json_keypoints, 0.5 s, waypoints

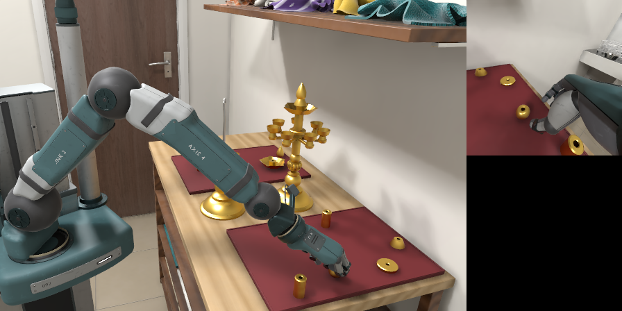R 546 457 63, -5 50 -87, 99 12 1, 28, tips 15 17 124, 15 77 125, 6 44 75. Base. Camera 901 -187 619, -67 63 -39, 68 73 3
{"arm": {"points": [552.5, 397.0, 166.8, 522.2, 453.7, 62.7, 570.1, 459.5, 63.1], "thumb": [15.1, 16.9, 124.2], "index": [15.4, 76.6, 125.4], "middle": [6.5, 43.8, 74.6]}, "base": [0.0, 0.0, 0.000]}

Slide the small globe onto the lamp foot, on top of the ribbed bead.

{"arm": {"points": [550.3, 430.3, 147.5, 517.5, 485.6, 43.3, 565.5, 493.4, 43.8], "thumb": [15.3, 17.0, 124.3], "index": [15.4, 76.8, 125.4], "middle": [6.5, 43.8, 74.8]}}
